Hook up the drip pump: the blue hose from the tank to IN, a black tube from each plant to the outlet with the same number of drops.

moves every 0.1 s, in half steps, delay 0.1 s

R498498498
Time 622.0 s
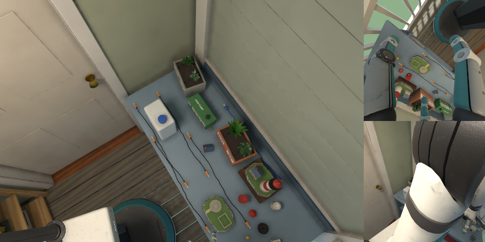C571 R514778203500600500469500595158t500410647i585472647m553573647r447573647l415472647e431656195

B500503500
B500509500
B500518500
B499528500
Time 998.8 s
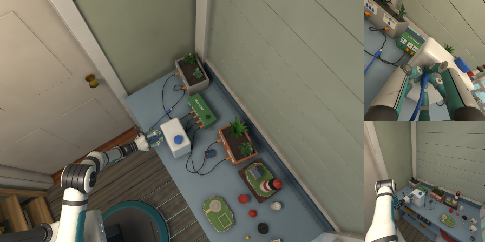C571 R457828345587522544541516410010t500488645i515495643m505513645r493510643l490495643e399721275

R508500497455500477500
R508500497462500480500
R508498497492500497500
R508498497522500513500
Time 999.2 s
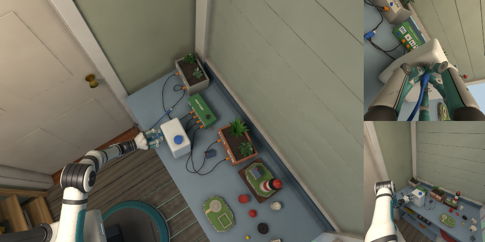C571 R457828345589522539542493409010t500488645i515495643m505513645r493510643l490495643e397722275

R510498497538500520500
R510498497538500520500
R510498497524500514500
Ri474511479r516483483
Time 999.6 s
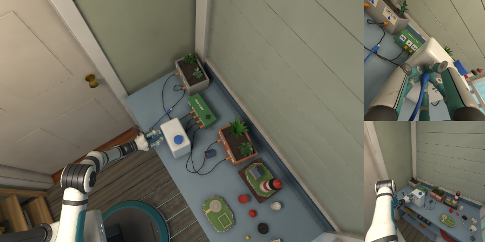C571 R457828345587523545541518411009t500487645i515494643m506512645r493510642l490495644e399721275

hold
hold
R503498496t500520486i480510485m489470477r513487488l519509485
R497496495502498500500t500518489i483509489m492473482r511491492l516508489
Rt500516490i486508491m493475484r509493493l513507491
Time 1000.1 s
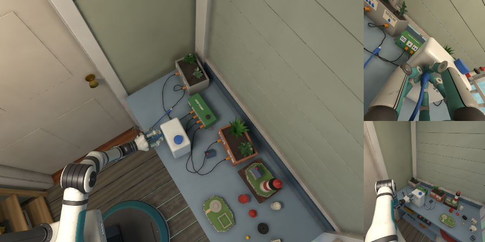C571 R457828345586523546541521411010t500487645i515494643m506513645r493510643l490495644e399720275

R502496498500500498500t500511493i490506494m492484489r507495496l509505494
Rt500504498i496502498m498493497r502498499l503502498
Rt500500499i500500499m500499500r500499500l500500499
Rm501500500r500500499
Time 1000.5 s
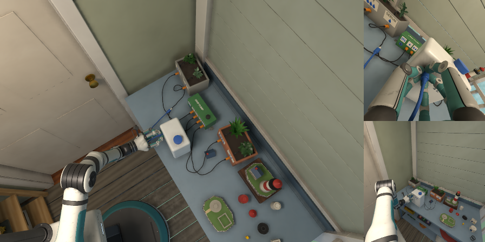C571 R456828345586522546542520411012t500485646i516493644m506513646r492510643l489495644e398721275

Rt500500499i500500499r500501499l500500499
Rt500500499i501500500m502501500l500501499
Rt500498500i503500500m503503501r499503500l498500500
Rt500492500i509498502m508508501r496507502l491498501
Rt500490501i513498503m510509502r495508503l488498502
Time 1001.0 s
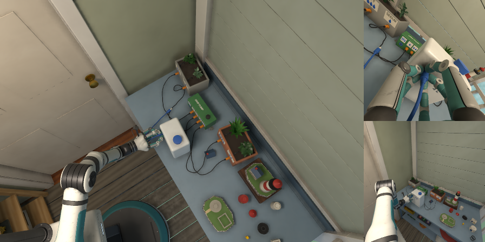C571 R456827345586522546542520411016t500483645i518492643m506514644r491513643l486494644e398720275

Rt500489501i515497504m512510502l490498502
R504498499t500491501i517497505m511509503r497504502l495499502
R499496496t500497501i517497505m510508503
R493494491i510499505m506505503r498503502l498500501
